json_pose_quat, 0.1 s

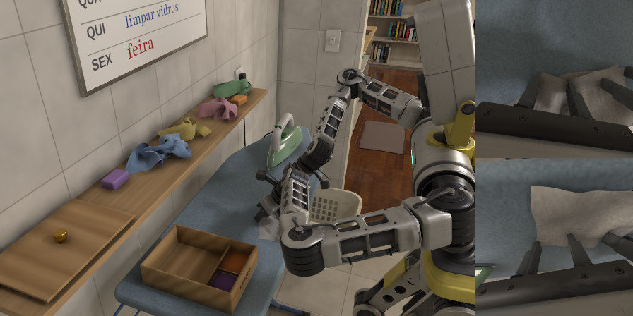R 466 -109 896, 54 7 -84, -12 99 1, 46. L 487 11 897, 47 -26 -84, -48 -88 1, 45. Base. Camera 236 941 1653, 30 -81 -50, -94 -33 -2
{"right": {"position": [0.466, -0.109, 0.896], "rotation": [0.281, -0.055, 0.958, 0.019], "gripper": 0.046}, "left": {"position": [0.487, 0.011, 0.897], "rotation": [0.072, 0.931, -0.236, 0.270], "gripper": 0.045}, "base": [0.000, 0.000, 0.000]}

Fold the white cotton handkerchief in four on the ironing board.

{"right": {"position": [0.467, -0.110, 0.891], "rotation": [0.277, -0.055, 0.959, 0.017], "gripper": 0.043}, "left": {"position": [0.489, 0.013, 0.892], "rotation": [0.069, 0.931, -0.237, 0.267], "gripper": 0.042}}
